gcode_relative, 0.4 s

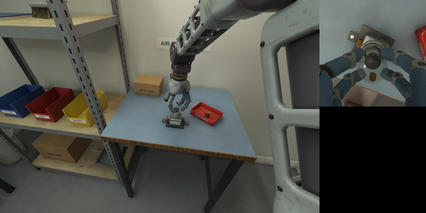R 845 210 101, 0 0 -100, 46 -89 0, 22, tips 19 -19 145, 18 19 146, -18 20 145, -18 -19 145. Camera 325 204 505, 78 13 -61, 16 -99 0

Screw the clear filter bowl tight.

G91 G1 X-0.5 Y-0.1 Z-0.3 A0.2 B0.3 C-47.3 S7.7
M100 (thumb) 0.0 -1.7 0.9
M100 (index) 0.0 1.4 0.9
M100 (middle) 0.0 1.7 0.8
M100 (ring) 0.0 -2.0 0.9
